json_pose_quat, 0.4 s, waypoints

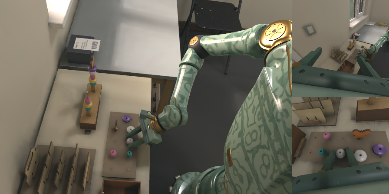R 463 -116 27, 69 18 -70, 27 -96 1, 34. L 375 286 487, 63 -70 -34, -78 -53 -34, 110. Camera 497 376 953, -7 -61 -79, -99 -4 12
{"right": {"position": [0.463, -0.116, 0.027], "rotation": [0.047, -0.912, -0.128, -0.387], "gripper": 0.034}, "left": {"position": [0.375, 0.286, 0.487], "rotation": [0.135, 0.673, -0.465, 0.559], "gripper": 0.110}}

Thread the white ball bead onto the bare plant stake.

{"right": {"position": [0.464, -0.116, 0.028], "rotation": [0.045, -0.913, -0.129, -0.385], "gripper": 0.021}}
